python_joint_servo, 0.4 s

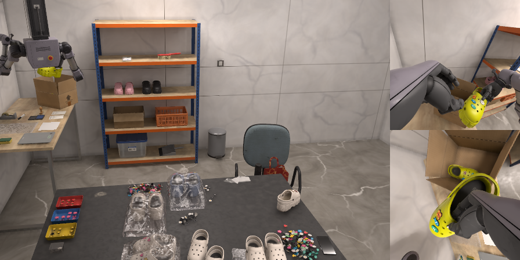R joints 10 18 138 72 -110 121, 388 -113 622, -13 98 -17, 34 -11 -93, 0, tips 15 38 124, 21 53 125, 5 52 125, -12 43 55, -28 40 51. L joints 42 20 137 81 -108 63, 422 114 815, -26 -68 -69, -93 38 -2, 32, tips 15 -24 124, 23 -70 126, 5 -70 125, -11 -40 66, -27 -38 59. Torso joints 791. Base. Camera -3644 454 1478, 79 -47 -39, -50 -86 1
right.servo_j([0.166, 0.310, 2.417, 1.260, -1.925, 2.120])
right.gripper.move(0.000)
right.move_thumb(0.015, 0.038, 0.124)
right.move_index(0.021, 0.053, 0.125)
right.move_middle(0.005, 0.052, 0.125)
right.move_ring(-0.012, 0.043, 0.055)
right.move_little(-0.028, 0.040, 0.051)
left.servo_j([0.737, 0.351, 2.388, 1.413, -1.889, 1.102])
left.gripper.move(0.032)
left.move_thumb(0.015, -0.024, 0.124)
left.move_index(0.023, -0.070, 0.126)
left.move_middle(0.005, -0.070, 0.125)
left.move_ring(-0.011, -0.040, 0.066)
left.move_little(-0.027, -0.038, 0.059)
torso.move(0.791)
base.move(0.000, 0.000, 0.000)

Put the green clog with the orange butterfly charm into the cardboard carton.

right.servo_j([0.227, 0.230, 2.322, 1.050, -1.908, 2.190])
right.move_thumb(0.017, 0.060, 0.115)
right.move_index(0.019, 0.033, 0.114)
right.move_middle(0.005, 0.042, 0.120)
right.move_little(-0.027, 0.040, 0.051)
left.move_middle(0.005, -0.071, 0.125)
